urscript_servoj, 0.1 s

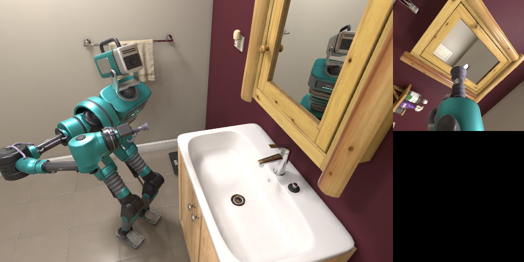R joints 87 98 -44 117 2 39 -46, 403 -254 1197, 49 87 4, -75 39 54, 40. Torso joints 353. Camera 818 -727 1645, -37 71 -60, 88 48 3
servoj([1.5138, 1.7099, -0.7736, 2.0447, 0.0360, 0.6879, -0.7947])
rq_move(0)
set_torso([0.353])

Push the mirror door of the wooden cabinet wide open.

servoj([1.5619, 1.5810, -0.9096, 2.1360, 0.1428, 0.4529, -0.4960])
